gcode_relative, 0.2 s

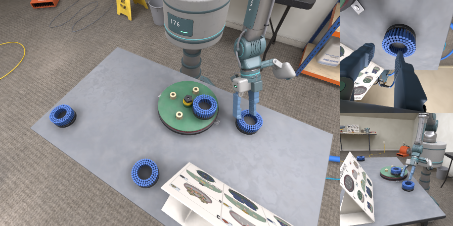R 411 484 81, 36 45 -82, -78 62 0, 52. Base. Camera 871 437 694, -41 -31 -86, -54 84 -5

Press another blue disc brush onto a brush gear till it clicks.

G91 G1 X3.8 Y1.5 Z-7.5
